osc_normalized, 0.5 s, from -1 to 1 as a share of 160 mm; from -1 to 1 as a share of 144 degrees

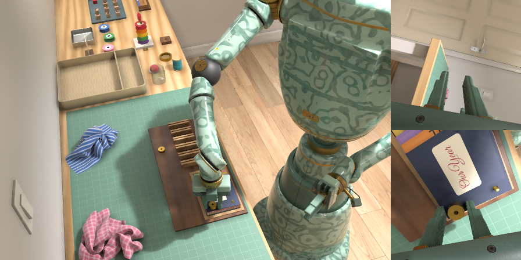R 501 -92 47, -1 0 -100, -69 73 1, 33. L 344 153 70, 99 1 -10, 10 0 99, 24. Base. Camera 1044 448 1125, -48 -53 -70, -70 71 -5

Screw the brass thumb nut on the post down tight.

[-0.003, 0.003, 0.003, 0.000, 0.000, -0.021, 0.72, 0.000, 0.000, 0.000, 0.000, 0.000, 0.000, 0.57, 0.000, 0.000, 0.000]
